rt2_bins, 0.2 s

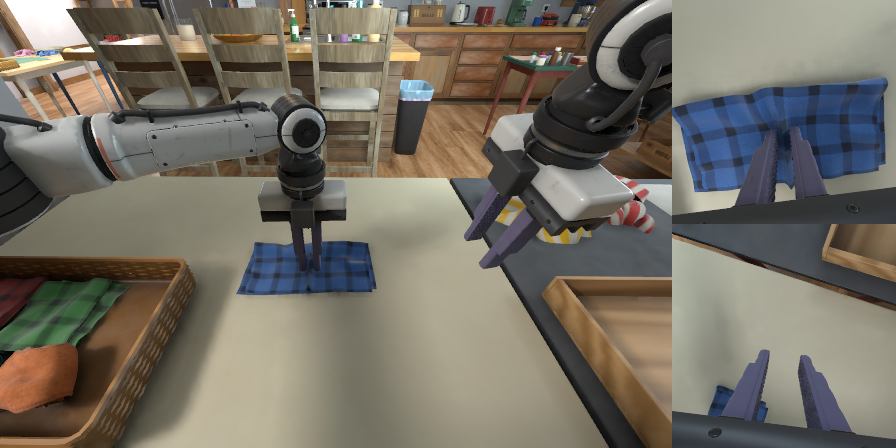R 426 -209 906, 21 0 -98, -96 -17 -21, 36. L 495 49 794, 0 0 -100, 3 -100 0, 16. Base. Head 0 40. Camera 155 0 1174, 77 0 -64, 0 -100 0

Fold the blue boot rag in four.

0 128 128 128 128 128 128 184 128 128 128 128 128 128 223 128 128 128 128 128
